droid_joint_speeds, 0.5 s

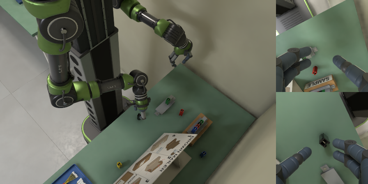R joints -66 -18 101 -38 -88 -84, 235 -26 875, -5 -2 -100, -89 46 3, 35, tips 0 -27 145, 12 26 147, -12 26 147. L joints -1 -44 138 -35 -74 -117, 229 280 1016, 0 0 -100, 52 85 0, 36, tips 0 27 145, 12 -26 147, -12 -26 147. Torso joints 808. Base. Camera 597 -458 2019, -34 39 -86, 72 69 2

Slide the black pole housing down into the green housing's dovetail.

[-0.02, -0.06, -0.05, 0.01, 0.50, -0.44, 0.72, 0.000, 0.000, 0.000, 0.000, 0.000, 0.000, 0.000, 0.000, 0.000, 0.00, 0.00, 0.00, 0.00, 0.00, 0.00, 0.71, 0.000, 0.000, 0.000, 0.000, 0.000, 0.000, 0.000, 0.000, 0.000, 0.000, 0.000, 0.000, 0.000]
